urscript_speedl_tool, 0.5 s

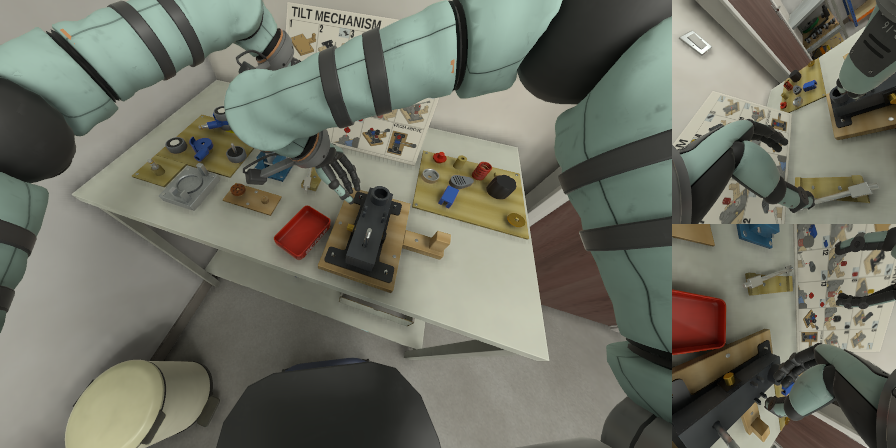R 37 317 267, 56 75 -36, 26 26 93, 22, tips 12 22 105, 20 56 105, 5 57 105. L -38 280 424, -1 100 0, -96 -1 -28, 65, tips 13 -1 105, 20 -78 106, 5 -78 105. Base. Head -6 42. Camera 440, 3 85 53, 100 -3 0

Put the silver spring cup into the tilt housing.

speedl(in_tool([-0.004, 0.003, 0.004, 0.00, 0.00, 0.00]), a=5) # right
rq_move(183) # right
set_thumb([0.000, 0.000, 0.000]) # right
set_index([0.000, 0.000, 0.000]) # right
set_middle([0.000, 0.000, 0.000]) # right
speedl(in_tool([0.001, -0.007, 0.000, 0.00, 0.00, 0.00]), a=5) # left
rq_move(49) # left
set_thumb([0.000, 0.000, 0.000]) # left
set_index([0.000, 0.000, 0.000]) # left
set_middle([0.000, 0.000, 0.000]) # left
set_base([-0.031, -0.187, -0.264])
set_head([0.00, 0.00])
